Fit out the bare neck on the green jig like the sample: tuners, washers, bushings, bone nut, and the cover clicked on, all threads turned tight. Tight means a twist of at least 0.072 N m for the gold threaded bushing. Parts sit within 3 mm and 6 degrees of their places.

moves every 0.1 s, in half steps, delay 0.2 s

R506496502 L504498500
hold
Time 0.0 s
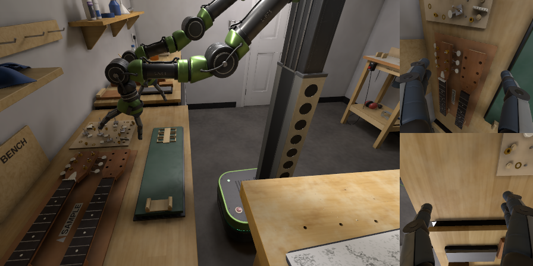C534 R431613500500600500401500485126t500425646i512574647m488574647e492527521 L423605410453588493587548513126t500575645i512426647m488426647e520542424

hold
L502498502
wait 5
R504496502t500501500i500499500m500499500 L504496498
R495494510500506504500t500509500i500491500m500491500 L504494492500494504500
R483488519499512510500t500512500i500488500m500488500 L507490482500486506500
R464480536501524516500t500511499i500489499m500489499 L510486469499472510500
R447470553500534524500t500510499i500490499m500490499 L513480455501460512500
R425456577500548530500t500511500i500489500m500489500 L520474439503444516500
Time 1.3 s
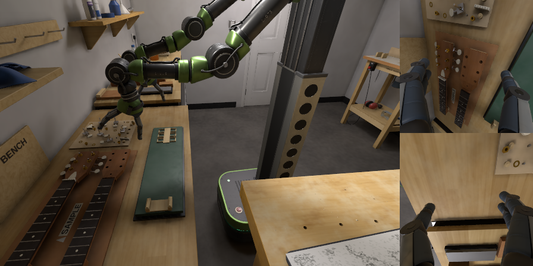C534 R430613501499600500401499487115t500433646i512565647m488565647e493528522 L423605409452587492586549515126t500575645i512426647m488426647e520543424

R414446599500560536500t500512500i500488500m500488500 L527468426505432520500
R410436619500570538500t500512500i500488500m500488500 L539466418509422523500
R417430633497576540500t500512500i500488500m500488500 L549462415511416523500
R433428644496580538500t500512500i500488500m500488500 L561460418515412523500
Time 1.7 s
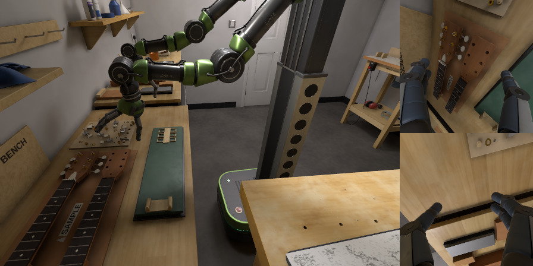C534 R417606514482598503403482515084t500449645i512550647m488550647e495533531 L425600398449583477572556542126t500575645i512426647m488426647e527548421

R450430651496582536500t500512500i500488500m500488500 L569458422517412523500
R474436653494582532500t500512500i500488500m500488500 L578458433519412521500
R496442652492580528500t500512500i500488500m500488500 L584460441523414521500
R521450650489580523500t500512500i500488500m500488500 L589460450525416520500
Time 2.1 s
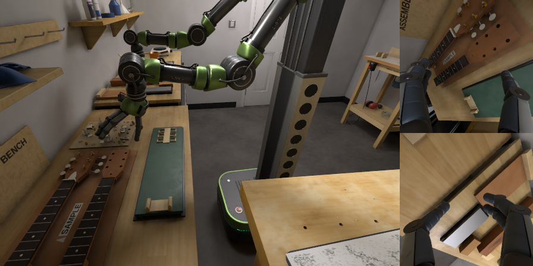C534 R405595537466593513424465554055t500463646i512535647m488535647e499539543 L434594385454579460537558573126t500575645i512426647m488426647e537554419

R543460645487578519500t500512500i500488500m500488500 L593460458529416520500
R566472636485578515500t500512500i500488500m500488500 L596460468531418518500
R586482626483576511500t500504499i500497499m500497499 L598460478533420518500
R607492613482574507500t500503500i500497500m500497500 L599460488535422518500
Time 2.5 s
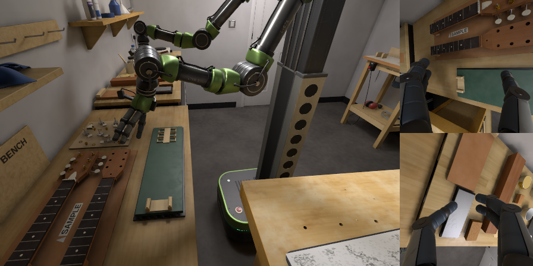C534 R408587560463590524459461583026t500478646i512521647m488521647e508547552 L448588376466581452493548587126t500575645i512426647m488426647e547559419

R624500600480572505500t500502500i500498500m500498500 L598458498539424518500
R641508585478572501500t500505498i500495499m500495499 L598458508541426519500
R656514570476570498500t500501500i500499500m500499500 L597456518543430519500
R669518551474568494500t500503499i500498499m500498499 L594454528545432517500
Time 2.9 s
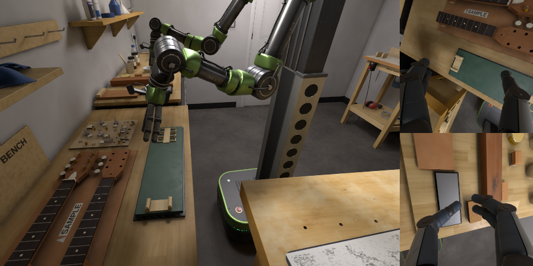C534 R422586577468591528493468595017t500483645i512517647m488517647e519553556 L462583374476586456456531584126t500575645i512426647m488426647e555562420

R678520531472568492500t500499501i500500501m500500501 L592450536547434517500
R686518512471566490500t500501500i500499500m500499500 L589446546551436517500
R689516494469564488500t500503499i500497499m500497499 L585442551551440519500
R686510478467560486500t500499500i500499500m500499500 L579440557551444519500
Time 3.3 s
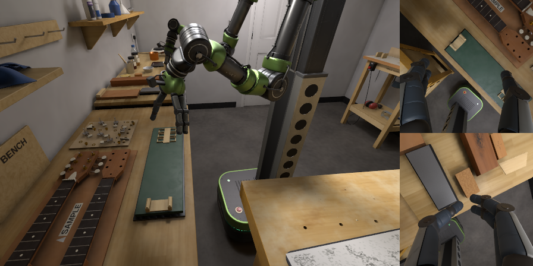C534 R451589587482595523533483593013t500485645i512515646m488515646e544564554 L479575379482594472422504563126t500575645i512426647m488426647e567565424

R675504465469556486500t500498501i500501501m500501501 L572440559549450517500
R651498457473548486500 L561446556545458515500
R623494458477540489500 L549454549537468512500
R590492464483530491500 L536464538527476510500
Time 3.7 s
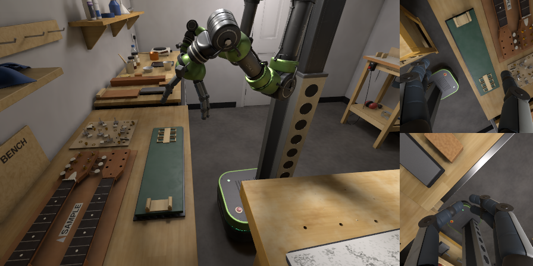C534 R477591584492599512558495581012t500485645i512514646m488514646e559567548 L490566387478597490409483538126t500575645i512426647m488426647e574566427

R562494474486520493500 L524474528520484505500
R535496484
L507492508506496502500
hold
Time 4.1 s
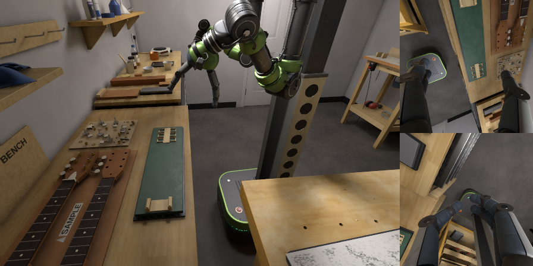C534 R495590577499600501573500568014t500484646i512515647m488515647e571567539 L496560394472596504406472518126t500575645i512426647m488426647e579567431

hold
hold
hold
hold
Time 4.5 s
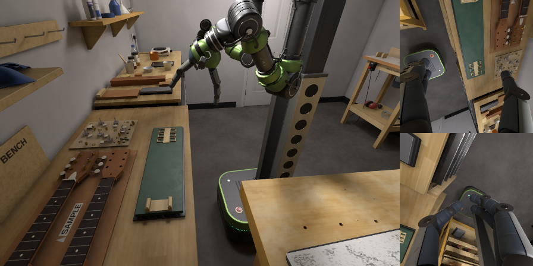C534 R496590576500600500574500568014t500484646i512515647m488515647e571567539 L497559395472596505406471517126t500575645i512426647m488426647e579567431

hold
R504498502 L504498500
hold
L506498500
R504498500
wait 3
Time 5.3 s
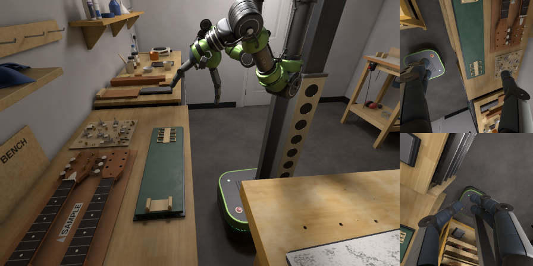C534 R496590577500600500574500568014t500484646i512515647m488515647e571567539 L497559395472596505406471517126t500575645i512426647m488426647e580567431

B501500503
B503499510
B507498521
B512497533
B516496544
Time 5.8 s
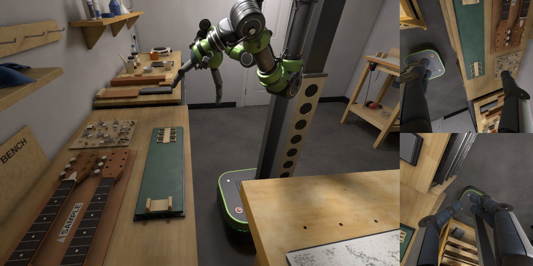C534 R493590574500600500572500570014t500484646i512515647m488515647e569567538 L499559393471596504405471514126t500575645i512426647m488426647e580567431

B519495554
B521495563
B524495570
B526495575
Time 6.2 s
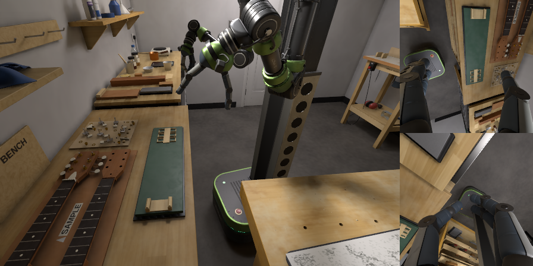C534 R477590561500600500562500578014t500484646i512515647m488515647e559567536 L505559382471596501404471502126t500575645i512426647m488426647e581567431

B528494579
B528494581
B528494581
B528494580
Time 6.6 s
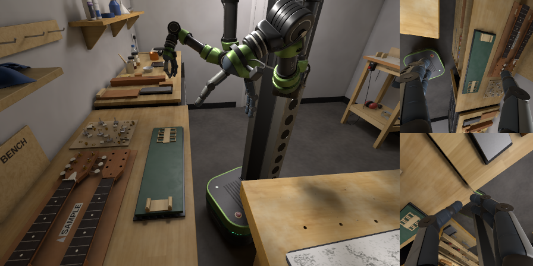C534 R453590534500600500544500590014t500484646i512515647m488515647e539567528 L520559365472596495406471481126t500575645i512426647m488426647e583567429

B527494577
B525495573
B522496566
B520496558
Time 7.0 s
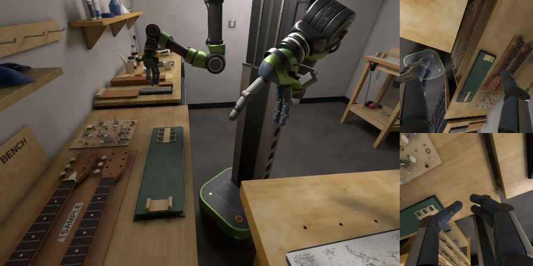C534 R433590497500600500520500598014t500484646i512515647m488515647e517567511 L541559351474596488414471458126t500575645i512426647m488426647e587567429

B517496549
B513496539
B509497528
B505498517
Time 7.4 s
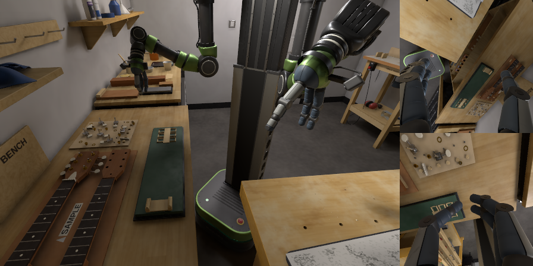C534 R427590473500600500505500600014t500484646i512515647m488515647e508567499 L556559345476596484421471446126t500575645i512426647m488426647e589567429

hold
hold
hold
hold
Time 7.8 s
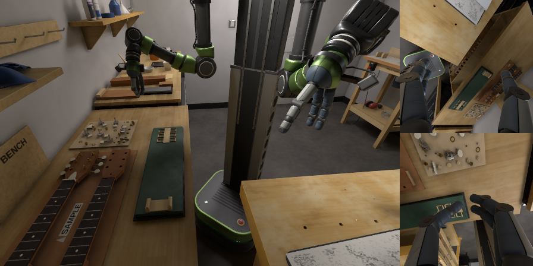C534 R426590469500600500502500600014t500484646i512515647m488515647e506567497 L559559344477596483423471443126t500575645i512426647m488426647e589567429

hold
hold
R500508502e500508500 L500506502e500508500
R502522502e500524500 L502522502e500524500
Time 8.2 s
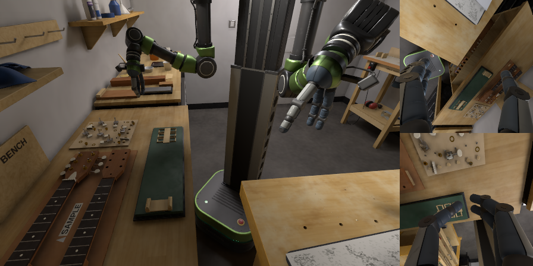C534 R427590469500600500502500600014t500484646i512515647m488515647e506567497 L559559344477596483423471443126t500575645i512426647m488426647e589567429

R504540504e502540500 L504540504e500540502
R502554502e502552500 L502556502e500552504
R502558502e502556500 L502560502e500556504
R500554500e498558500 L500554502e500556498
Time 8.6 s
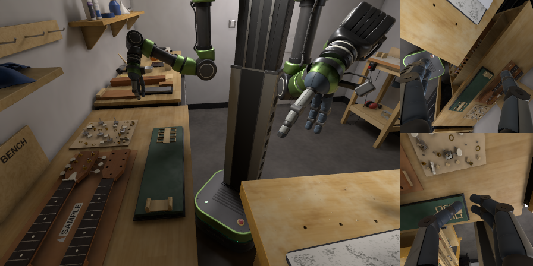C534 R427594469500600500502500600014t500484646i512515647m488515647e506569497 L559563344477596483423471443126t500575645i512426647m488426647e589570429

R502538502e498544500 L502536502e500544494
R502518502
hold
hold
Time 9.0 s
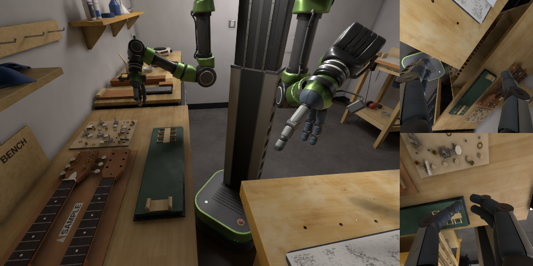C534 R427602469500600500502500600014t500484646i512515647m488515647e506578497 L559571344477596483423471443126t500575645i512426647m488426647e589578429

hold
hold
R500498500
R496482498500502500500
R488468493502508500500
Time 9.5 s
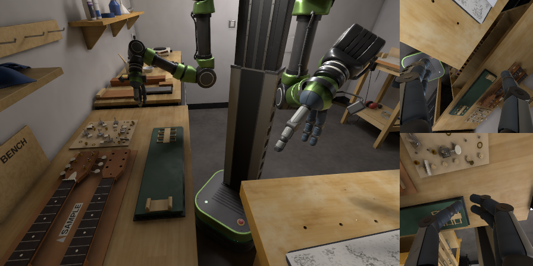C534 R427602469500600500502500600014t500484646i512515647m488515647e506579497 L559572344477596483423471443126t500575645i512426647m488426647e589579429

R457464477504528502500
R424474459508548504500
R397486443510564507500
R388498437509570509500
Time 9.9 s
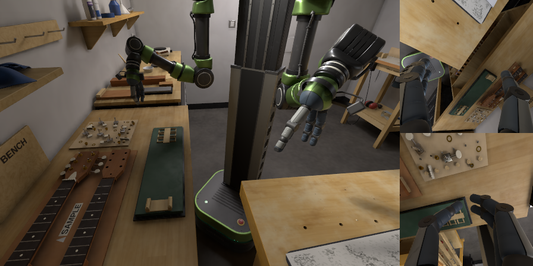C534 R423598467500600501509499600014t500484646i512515647m488515647e503579497 L559572344477596483423471443126t500575645i512426647m488426647e589579429

R399526444507562508500
R421558457505550508500
R451592475504530506500
R477612489
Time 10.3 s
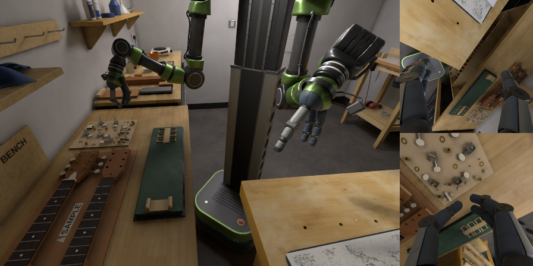C534 R405600457498600508546494588014t500484646i512515647m488515647e489579493 L558572344477596483423471443126t500575645i512426647m488426647e589579429

R494608498
R502590502
R502562502
R502538502
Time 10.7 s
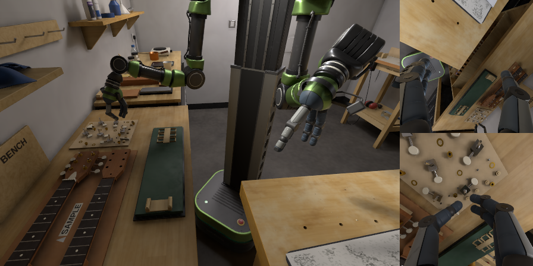C534 R402615455497600509552494585014t500484646i512515647m488515647e491579493 L559572344477596483423471443126t500575645i512426647m488426647e589579429

R502522502
hold
R502504502
hold
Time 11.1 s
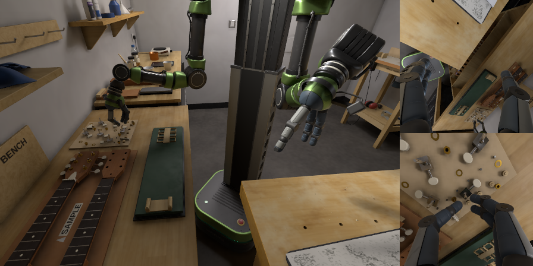C534 R402622455497600509552494585014t500484646i512515647m488515647e493579494 L559572344477596483423471443126t500575645i512426647m488426647e589579429

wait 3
R500508502
R500514502
R500524502
R502528502t500501500i500499500m500499500
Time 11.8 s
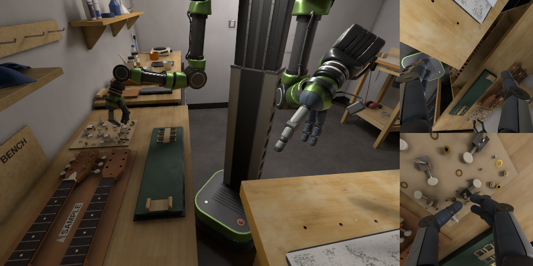C534 R402623455497600509552494585014t500484646i512515647m488515647e493579494 L559572344477596483423471443126t500575645i512426647m488426647e589579429

R502526502t500504499i500496499m500496499
R502520500t500501500i500499500m500499500
R500512500500502502500
hold
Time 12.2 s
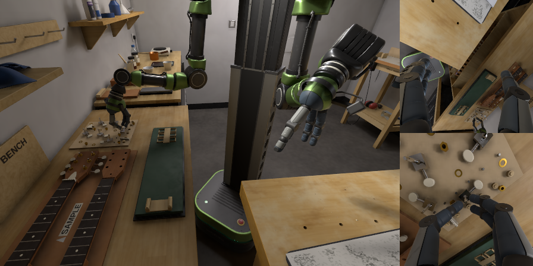C534 R402627455497600509552494585009t500486645i512513647m488513647e493579494 L559572344477596483423471443126t500575645i512426647m488426647e589579429

hold
Rt500504500i500495500m500495500
Rt500505500
Rt500505500i500494500m500494500
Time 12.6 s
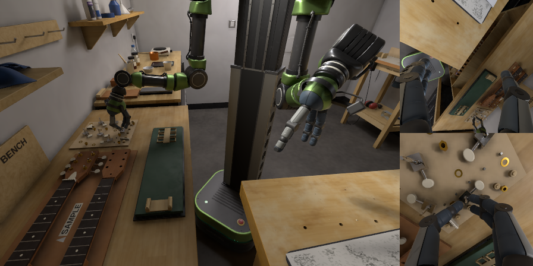C534 R401628455496600509553494585009t500486645i512513647m488513647e494579494 L559572344477596483423471443126t500575645i512426647m488426647e589579429

Rt500505500i500494500m500494500
Rt500505500
Rt500503498i500497498m500498498
Rt500504497i500496497m500498498
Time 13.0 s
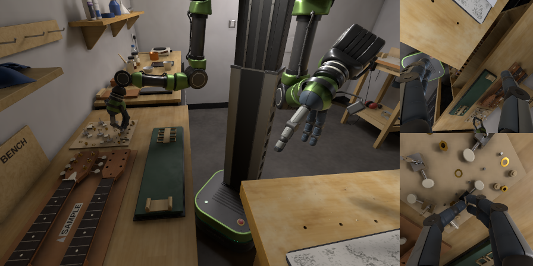C534 R401628455496600509553494585000t500491646i512508648m488506647e494579494 L559572344477596483423471443126t500575645i512426647m488426647e589579429

Ri500495497
Rt500505498i500493497m500497499
Ri500493498
Rt500504499
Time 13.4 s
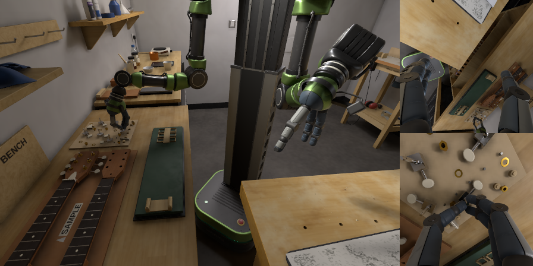C534 R401628455496600509553494585000t500493644i512508647m488504645e494579494 L559572344477596483423471443126t500575645i512426647m488426647e589579429

R502488502
R502468502
R518450495498486500500
R549442483498464498500
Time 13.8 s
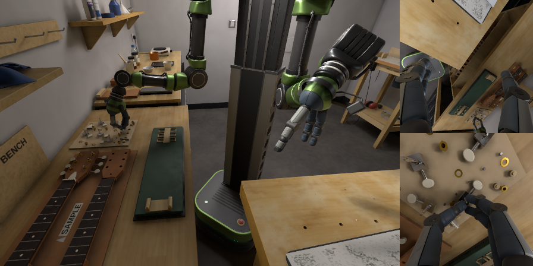C534 R401627455496600509553495585000t500493645i512507647m488503645e494579494 L559572344477596483423471443126t500575645i512426647m488426647e589579429

R584452469498440498500
R609468459498422498500
R625484454498410498500
R629492452498406498500
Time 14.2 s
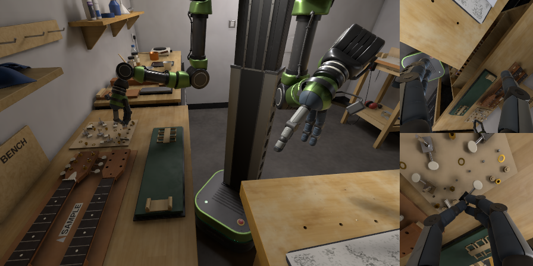C534 R409620452495600507535495594000t500493645i512507647m488503645e496580495 L559572344477596483423471443126t500575645i512426647m488426647e589579429

R633496450498404500500
R633498450498402500500
R633498450498402500500
R633498450500402500500
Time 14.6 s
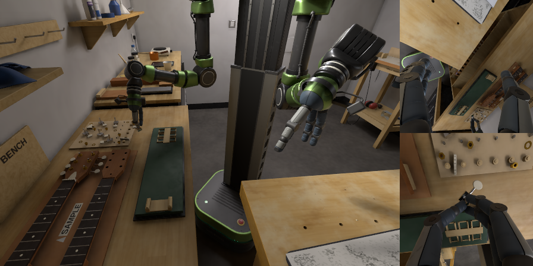C534 R432618443492600503478495598000t500493645i512507647m488503645e506579500 L559572344477596483423471443126t500575645i512426647m488426647e589579429

R619504455500412502500
R596514466500430502500
R566520478500452500500
R537522488
